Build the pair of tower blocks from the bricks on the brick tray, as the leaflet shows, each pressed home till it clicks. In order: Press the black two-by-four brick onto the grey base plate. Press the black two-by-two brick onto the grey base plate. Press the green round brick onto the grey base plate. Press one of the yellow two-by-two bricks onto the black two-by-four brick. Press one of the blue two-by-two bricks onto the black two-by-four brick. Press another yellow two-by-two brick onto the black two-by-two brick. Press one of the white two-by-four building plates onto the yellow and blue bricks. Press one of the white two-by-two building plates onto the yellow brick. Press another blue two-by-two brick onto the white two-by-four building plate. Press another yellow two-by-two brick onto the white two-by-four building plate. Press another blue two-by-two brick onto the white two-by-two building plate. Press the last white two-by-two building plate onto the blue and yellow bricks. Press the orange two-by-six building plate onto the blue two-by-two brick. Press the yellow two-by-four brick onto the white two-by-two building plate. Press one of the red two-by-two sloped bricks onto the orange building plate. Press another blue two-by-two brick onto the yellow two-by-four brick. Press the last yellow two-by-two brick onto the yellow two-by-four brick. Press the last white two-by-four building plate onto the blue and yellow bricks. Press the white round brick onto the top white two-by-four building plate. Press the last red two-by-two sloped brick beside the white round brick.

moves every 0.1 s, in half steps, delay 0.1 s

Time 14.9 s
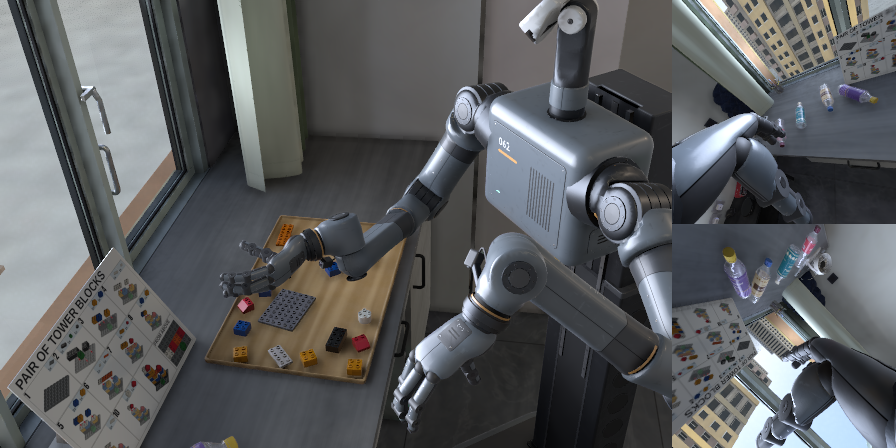C535 R435733538406518528471500404096t517487622i529606623m506607625r482607621e537749612 L521706431499600501591500541096t517513622i529394623m506393625r482393621e616712433

R544556486413548415500e514512426
R556552475422544418500e513508432
R565550471432542418500e512504440
R568544474442540421500e508502455
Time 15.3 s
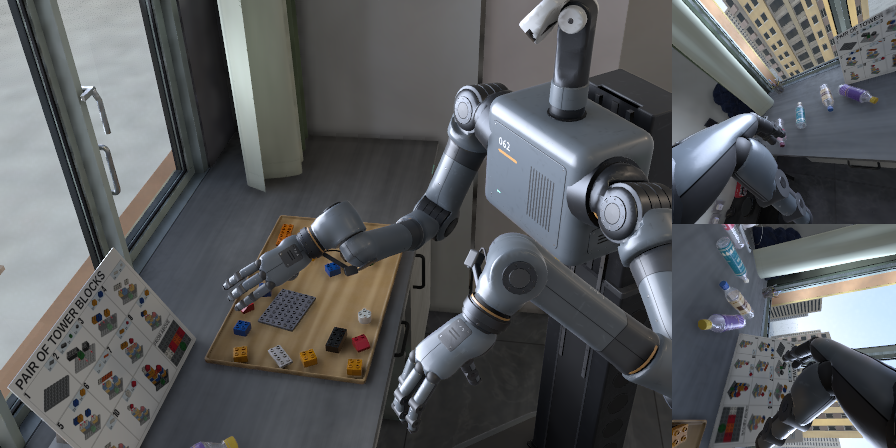C535 R447748535451584523431478431096t517487622i529606623m506607625r482607621e540751598 L521706431499600501591500541096t517513622i529394623m506393625r482393621e616712433

R555540491455536429500e501498477
R527540518469528446500e491498509
R497536544483520465500e485496538
R475528559494510485500e482494552
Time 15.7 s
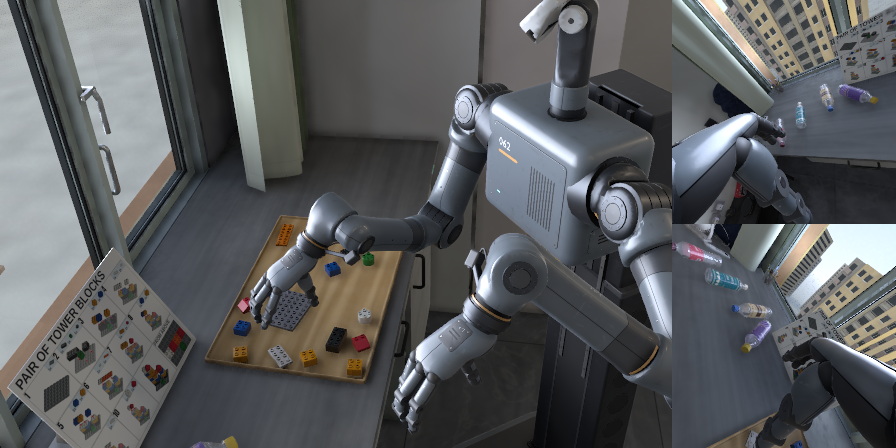C535 R458757534497600501411498455096t517487622i529606623m506607625r482607621e539751599 L521707430499600501591500541096t517513622i529394623m506393625r482393621e616712433

R469518556498504497500e484492550
R471510545500502500500e488494542
R477506536501502502500e489494532
R482504527502502503500e493496525
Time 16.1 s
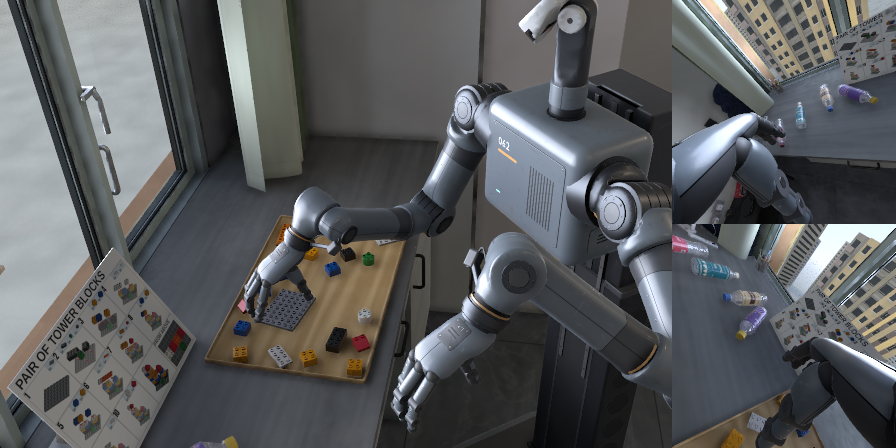C535 R452761546501600499409501458096t517487622i529606623m506607625r482607621e536749608 L521706431499600501591500541096t517513622i529394623m506393625r482393621e616712433

R490502517e497496517
R496500508
R500500503
hold
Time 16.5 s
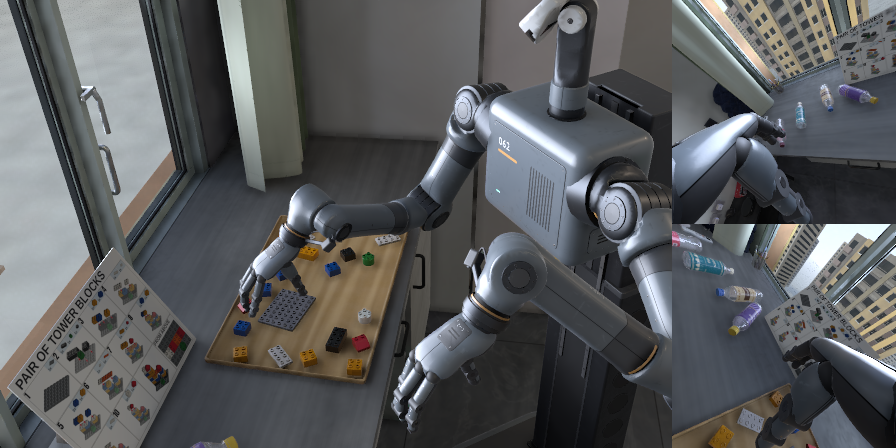C535 R450761549500600500409500459096t517487622i529606623m506607625r482607621e536749610 L521706431499600501591500541096t517513622i529394623m506393625r482393621e616712433

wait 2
Rr500499500
R500500500r502480501
Rr504449488
Rr505438458
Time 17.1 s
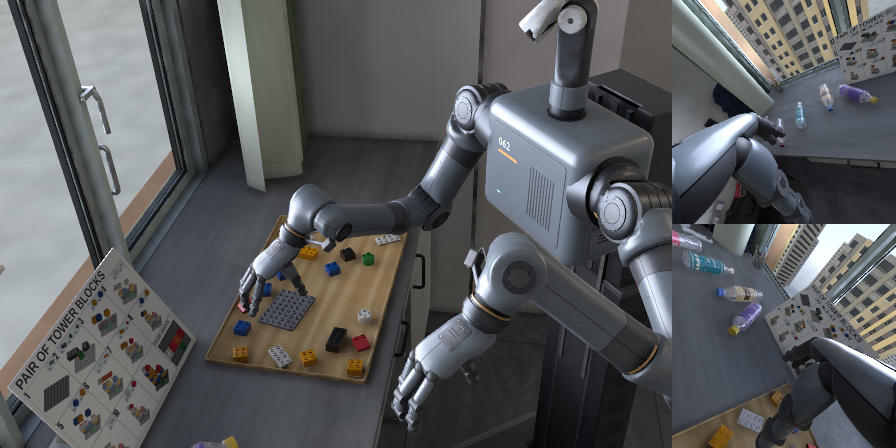C535 R450761549500600500409500459096t517487622i529606623m506607625r483593622e536749610 L521706431499600501591500541096t517513622i529394623m506393625r482393621e616712433

Rr503459449
Rr500486462
Rr500498487
Rr500500495
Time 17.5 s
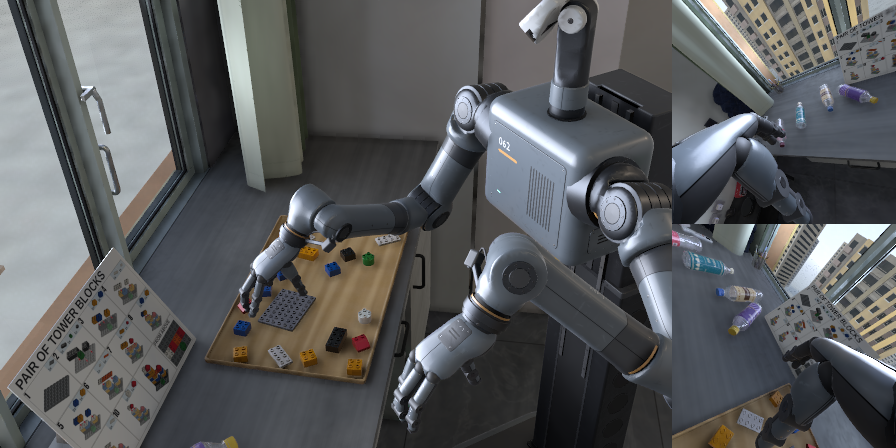C535 R450761549500600500409500459096t517487622i529606623m506607625r487540570e536749610 L521706431499600501591500541096t517513622i529394623m506393625r482393621e616712433

R500500500500498500500t500503501i500498501m500497500
R504500502500490500500t500508502i499492501m500492500r500501497
R506502505500482500500t500512502i499489501m500488500
R511506509500474500500t500510501i499488500m500488500
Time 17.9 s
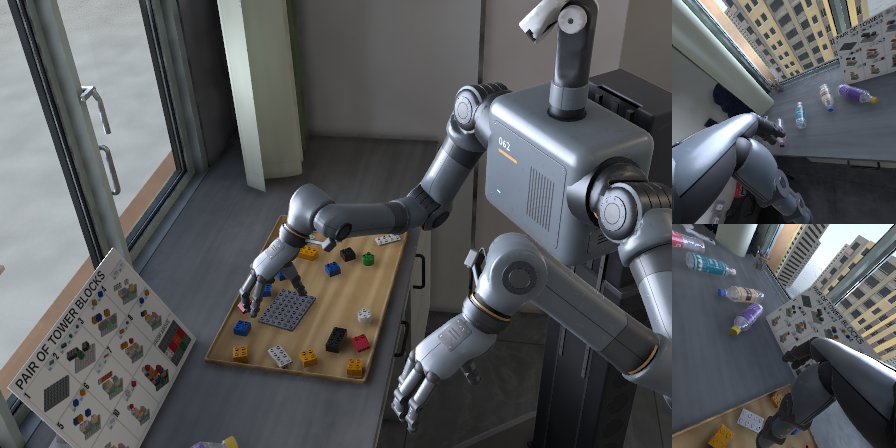C535 R451762549500600500411500454091t517492623i528600625m506601625r487540567e536749612 L521706431499600501591500541096t517513622i529394623m506393625r482393621e616712433

R514510510500468500500t500511500i499489500m500488500
R516512508500464500500t500509499i499488500m500488500
R516514508500464500500t500510500i499489500m500488500
R514516510498462501500t500509500i500496500m500495500
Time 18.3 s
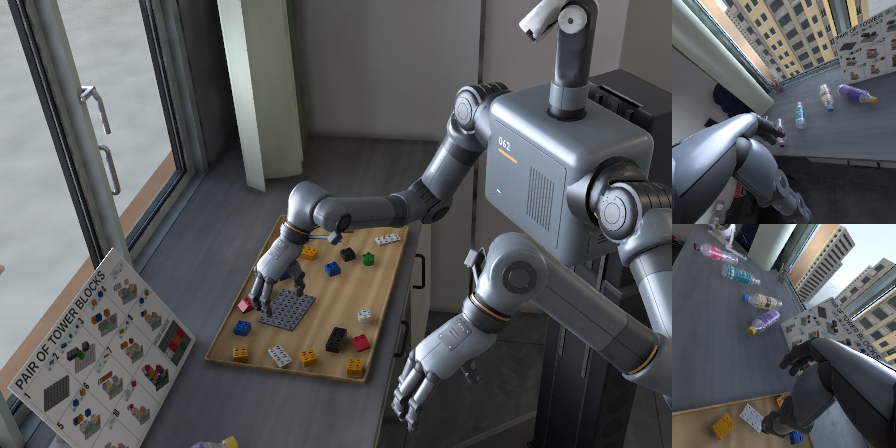C535 R454764551500600500425500434062t517506624i527584625m506585625r487540566e537747618 L521706431499600501591500541096t517513622i529394623m506393625r482393621e616712433

R515518511500462500500t500504500i500496500m500496500
R515518511500462500500t500503500i500498500
R516518508500462500500t499500500i500499500
R516518508500462500500t500508499i500496499m500495499r500500499
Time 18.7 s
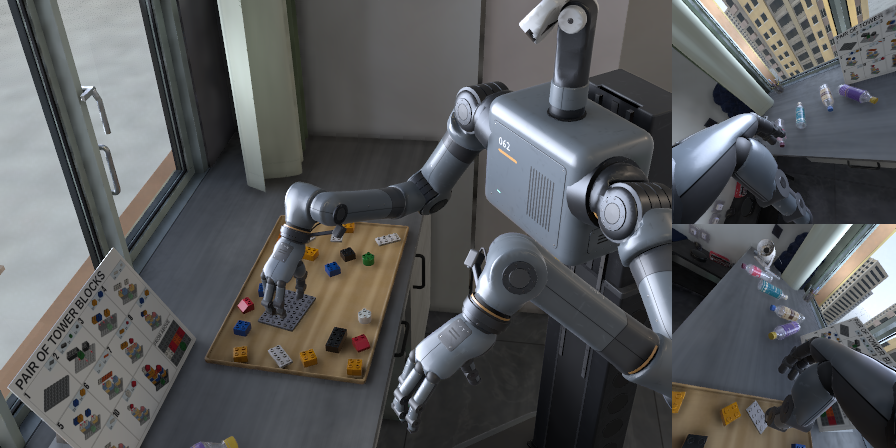C535 R457768553500600500447500416051t517512624i527580625m506580625r487540566e536745624 L521706431499600501591500541096t517513622i529394623m506393625r482393621e616712433

R515518511500464500500t500501500i500499500m500499500r500500501
R515518511500464500500t500506500i500497500m500497500r500500499
R515518511500462500500t500498500i500502500m500502500r500500501
R514518510500462500500
